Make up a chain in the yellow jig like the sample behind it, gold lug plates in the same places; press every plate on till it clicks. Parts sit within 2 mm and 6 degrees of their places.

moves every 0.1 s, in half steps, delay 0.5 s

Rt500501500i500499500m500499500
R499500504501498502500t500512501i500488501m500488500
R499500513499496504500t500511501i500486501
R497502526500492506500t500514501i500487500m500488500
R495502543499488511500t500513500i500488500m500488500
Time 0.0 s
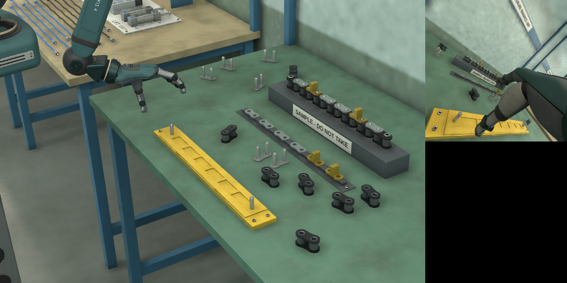C530 R452699662548588505588452501096t515488623i521606624m504606625e432583657

R491502560496482518500t500512500i500488500m500488500
R489502575496476522500t500512500i500488500m500488500
R486504585494474522500t500511500i500488500m500488500
R482504588494472522500t500510500i500489500m500488500
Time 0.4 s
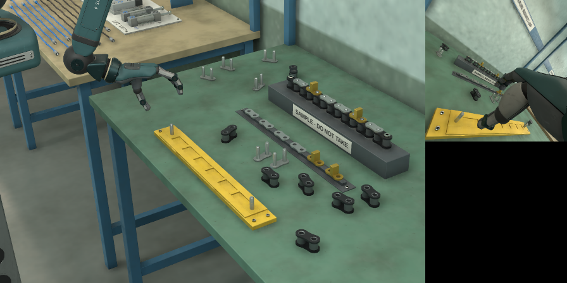C530 R452699664545589506589455503078t515500624i521591625m504594625e431581659

R478504589492472525500t500509500i500495500m500495500
R475502590490472523500t500503500i500497500m500495500
R472502588489472522500t500503500m500497500
R469504585489474522500t500503499i500496499m500498499
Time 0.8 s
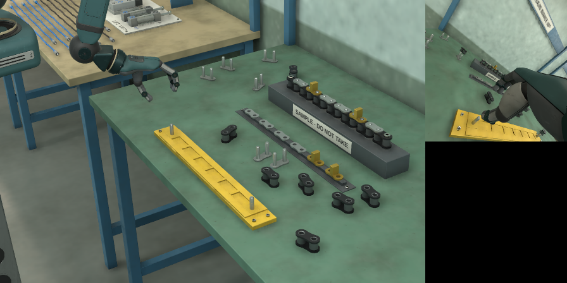C530 R449700678531595509593467519048t515515625i521576625m504579625e425573669

R471504576491476519500t501515496i500489497m500495498
R472504566490480515500t500506499i500496499m500498499
R478502549493484512500t501511498i500494499m500495500
R485500535496490507500t499493502i500507502m500502501
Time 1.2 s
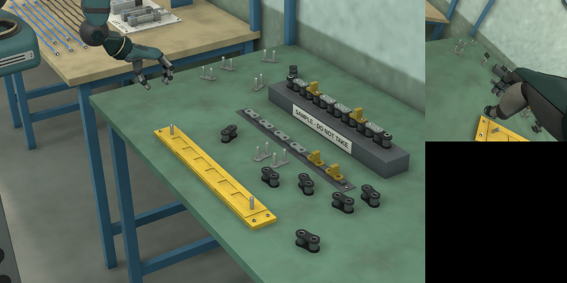C530 R445701694516598507591482536034t515522625i521570625m504572625e418567677

R491500519497494505500m500502501
hold
R499500502
hold
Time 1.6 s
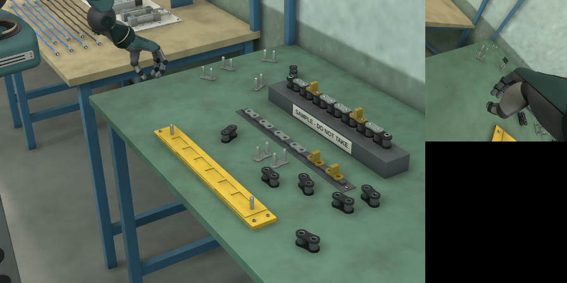C530 R439702708503600502586497552019t516531623i521563624m504568624e410562685

hold
hold
Re495500497
R500498500e490500494
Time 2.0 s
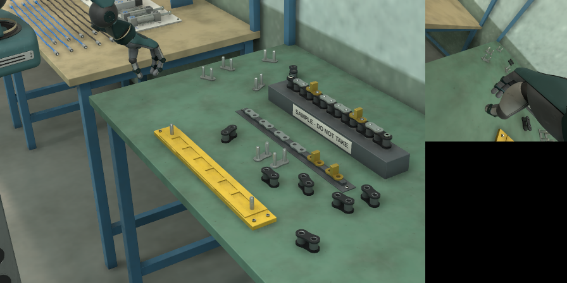C530 R437702711500600500584500555029t515525624i521569625m504569625e408561687

Re485500490
Re480502487
Re475504484
Re472504481
Re468506480
Re465508478
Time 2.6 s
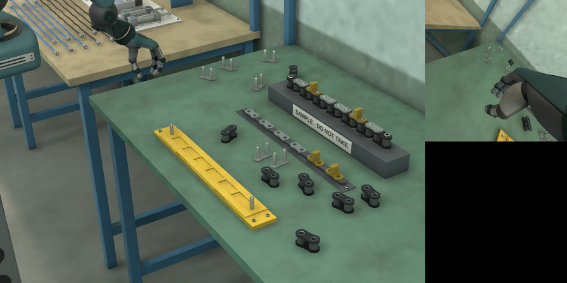C530 R437702711500600500584500555029t515525624i521569625m504569625e407562687

Re465510476
Re463510477
Re462512475
Re462514475
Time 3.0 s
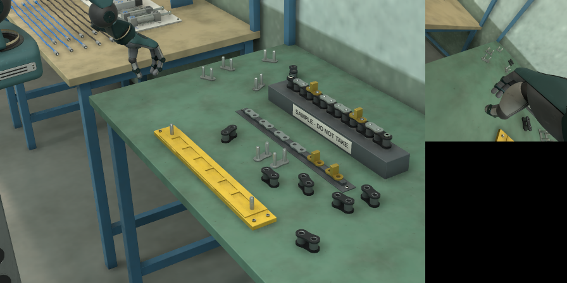C530 R437702711500600500584500555029t515525624i521569625m504569625e402562684

Re462516475
R500500500e465516476
Re470516479
Re475514484
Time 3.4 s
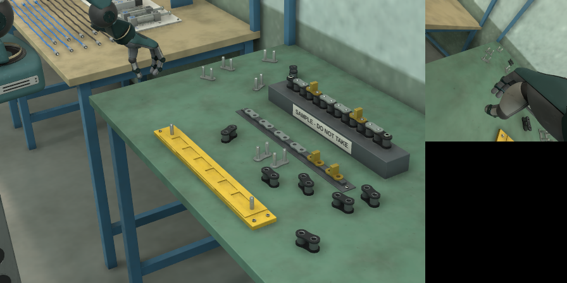C530 R437702711500600500584500555029t515525624i521569625m504569625e393565678

Re482512488
R500502500
Re495506497
hold
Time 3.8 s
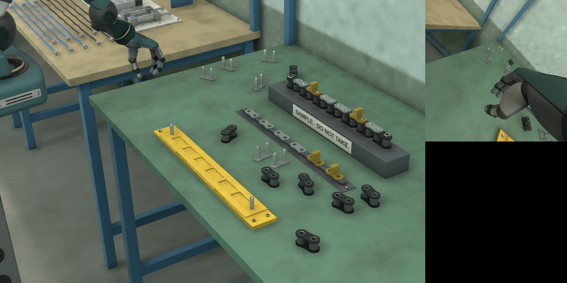C530 R437702711500600500584500555029t515525624i521569625m504569625e386568673

hold
hold
hold
hold
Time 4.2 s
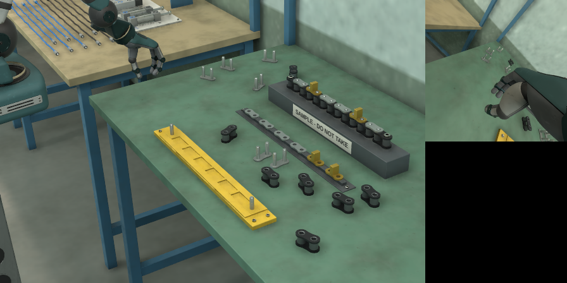C530 R437702711500600500584500555029t515525624i521569625m504569625e383570671

B500500504
B500500512
B500500523
B500500532
R499500502 B500500541
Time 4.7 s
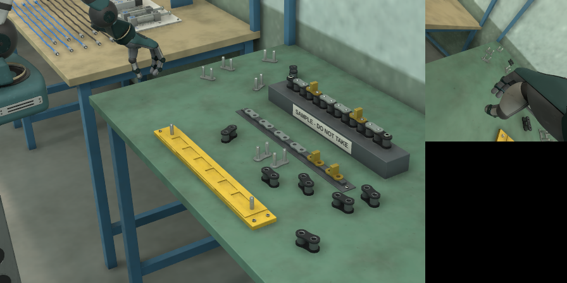C530 R437702711500600500584500555029t515525624i521569625m504569625e383570671

B500500548
B500500556
B500500563
B500500569
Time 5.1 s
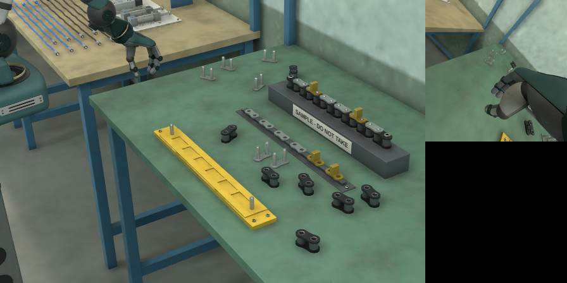C530 R433702716500600500581500559029t515525624i521569625m504569625e381570673

B500500574
B500500579
R498500501 B500500583
B500500584
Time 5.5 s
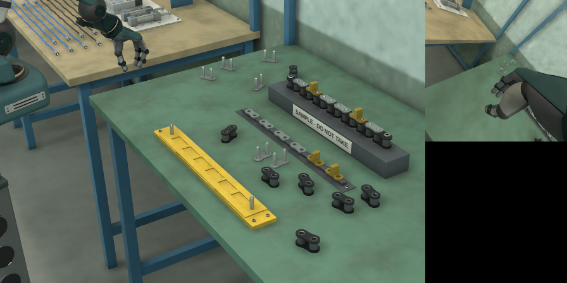C530 R421702730500600500570500571029t515525624i521569625m504569625e376570679

B500500585
B500500586
B500500586
B500500584
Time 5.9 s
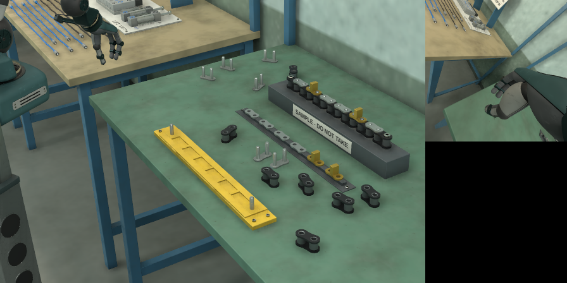C530 R403702743500600500555500583029t515525624i521569625m504569625e370570684

B500500581
B500500577
B500500573
R500500500 B500500567
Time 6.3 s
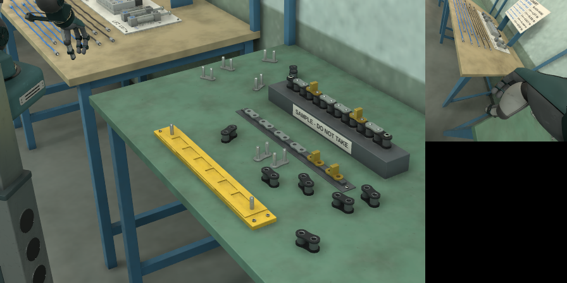C530 R373702756500600500530500595029t515525624i521569625m504569625e356570691

B500500560
B500500553
B500500545
R500500500 B500500537
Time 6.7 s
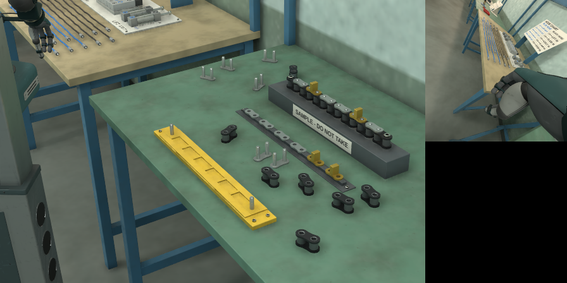C530 R350702760500600500511500599029t515525624i521569625m504569625e348570693

B500500528
R502500499 B500500519
B500500509
R502500501 B496500504
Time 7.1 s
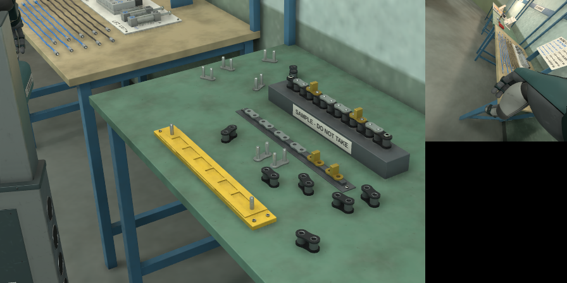C530 R329702759500600500492500600029t515525624i521569625m504569625e338570693

B486500504
B473500508
B460500512
B449499516
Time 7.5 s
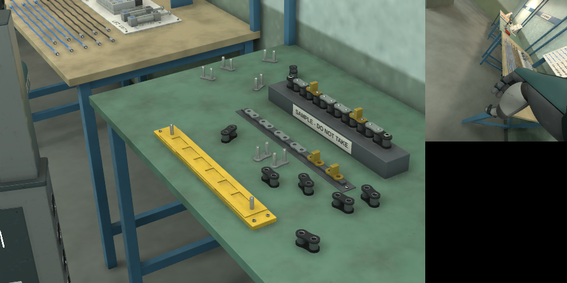C530 R322702758500600500486500599029t515525624i521569625m504569625e335570692

B441499520
B437499520
R499498498 B434499521
B434499522
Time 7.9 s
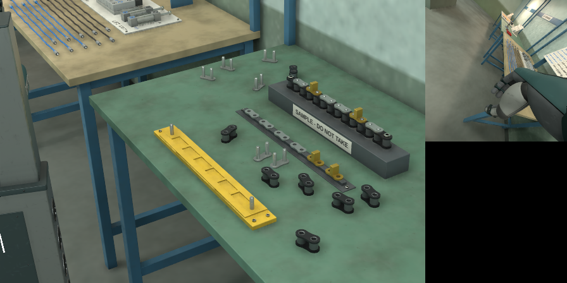C530 R322702751500600499485501599029t515525624i521569625m504569625e335570687

B437499521
B443499518
B451499516
R501502502 B463499512
